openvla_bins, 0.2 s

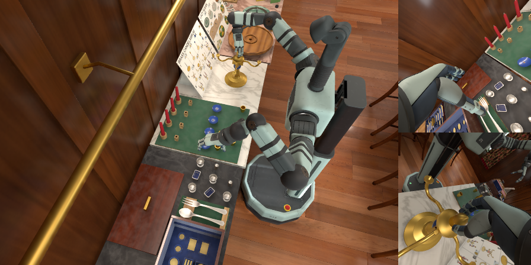R 242 -484 1669, 2 56 83, 8 83 -56, 28, tips 13 19 104, 21 59 105, 6 60 106, -8 36 47. L 56 62 1150, 2 56 83, 96 21 -17, 81, tips 13 10 103, 18 -89 104, 3 -89 105, -11 -90 102. Base. Camera 1344, -2 -56 -83

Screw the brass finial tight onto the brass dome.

128 128 129 127 102 90 134 128 124 128 127 134 128 127 134 127 128 128 131 128 127 128 128 128 128 255 128 128 128 128 128 128 128 128 128 128 128 128 128 128 128
